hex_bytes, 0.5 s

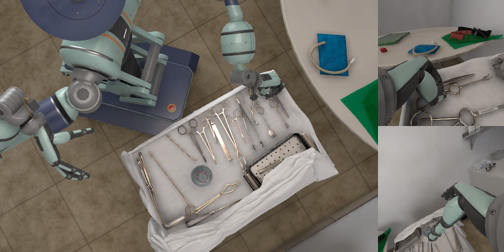R -265 1007 14, 83 55 -6, -9 2 -100, 96, tips 15 -12 123, 21 106 124, 4 106 125, -13 107 122. L 340 1524 251, 30 86 -41, -87 7 -49, 0, tips 18 -35 105, 19 -54 107, 6 -44 71, -10 -40 63. Camera 1525, 0 100 8, 100 0 0

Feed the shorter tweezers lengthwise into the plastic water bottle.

80080080080080080000080080080080080080080080080080080080087F8026D5800800800FFF8028028078008008008017FE7C78007F97C6
